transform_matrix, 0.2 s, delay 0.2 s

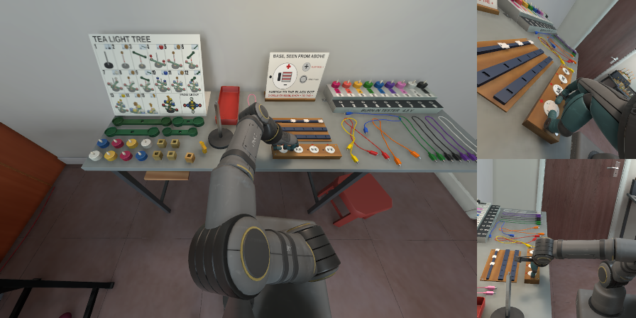R 376 34 21, 13 -10 -99, 4 -99 10, 9, tips 15 24 90, 15 53 92, 6 37 54. Base. Camera 10 166 479, 56 5 -83, 9 -100 0
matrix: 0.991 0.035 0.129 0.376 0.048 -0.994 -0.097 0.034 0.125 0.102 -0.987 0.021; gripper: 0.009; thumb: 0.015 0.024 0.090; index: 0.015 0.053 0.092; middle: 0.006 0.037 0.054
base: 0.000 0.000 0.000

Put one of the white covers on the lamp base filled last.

matrix: 0.991 0.035 0.128 0.377 0.048 -0.994 -0.097 0.034 0.124 0.102 -0.987 0.022; thumb: 0.015 0.023 0.090; index: 0.015 0.054 0.092
